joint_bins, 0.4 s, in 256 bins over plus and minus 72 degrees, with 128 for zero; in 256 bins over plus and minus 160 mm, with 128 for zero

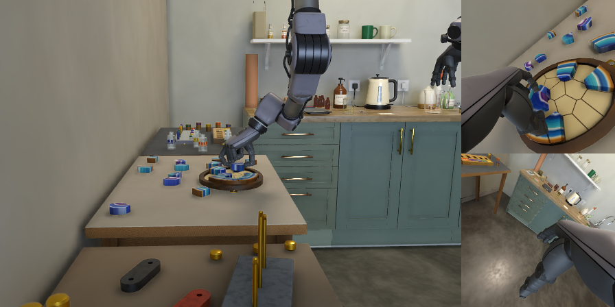R joints -32 43 136 16 -63 34, 344 -357 303, 0 0 -100, 100 0 0, 96, tips 15 -12 123, 26 105 124, 5 106 125, -16 106 122, -40 102 103. L joints -31 1 89 -40 -66 111, 170 380 47, 0 0 -100, 3 -100 0, 21, tips 14 -21 109, 23 -70 109, 5 -45 63, -12 -42 56, -28 -40 51. Torso joints 742. Base. Camera -1192 473 375, 98 -5 -20, -5 -100 0

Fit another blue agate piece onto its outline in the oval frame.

128 128 128 128 128 128 255 128 128 128 128 128 128 128 128 128 128 128 128 128 128 128 129 128 124 127 129 130 17 129 127 127 128 128 128 128 128 128 128 127 128 128 127 128 128 128 128 128
